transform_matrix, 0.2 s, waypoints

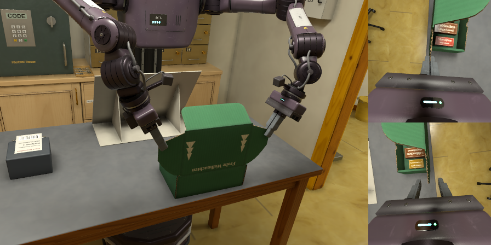R 578 -175 216, 0 47 -88, 100 -3 -1, 44. L 586 176 193, 0 -46 -89, -100 2 0, 2. Base. Camera 1182 -409 593, -80 40 -44, 41 91 8
right matrix: 0.028 1.000 0.001 0.578 0.883 -0.025 0.468 -0.175 0.468 -0.012 -0.884 0.216; gripper: 0.044
left matrix: -0.015 -1.000 -0.004 0.586 -0.890 0.015 -0.455 0.176 0.455 -0.003 -0.890 0.193; gripper: 0.002
base: 0.000 0.000 0.000

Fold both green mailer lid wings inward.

right matrix: 0.016 1.000 0.006 0.580 0.890 -0.017 0.455 -0.164 0.455 -0.002 -0.891 0.195
left matrix: -0.014 -1.000 -0.005 0.587 -0.891 0.015 -0.453 0.177 0.453 -0.002 -0.891 0.192
